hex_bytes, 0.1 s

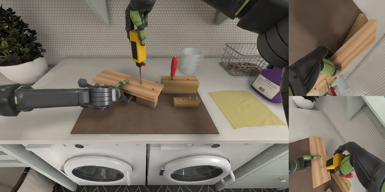R -31 135 449, 1 100 1, -41 -1 91, 33, tips -1 20 122, 24 65 125, 9 72 125, -11 44 56, -22 42 50. L -88 345 478, 41 -2 91, 18 -98 -10, 12, tips 15 -32 124, 20 -60 125, 4 -58 124, -13 -55 120, -27 -56 109. Base. Head 0 41. Camera 438, 0 66 75, 100 0 0

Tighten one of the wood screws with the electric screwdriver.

804800827800800800CFE800800800800800800800800800800800800800800800800800800800800800FFF8008008008068097F480F8047F9800800800800800800800800800800800
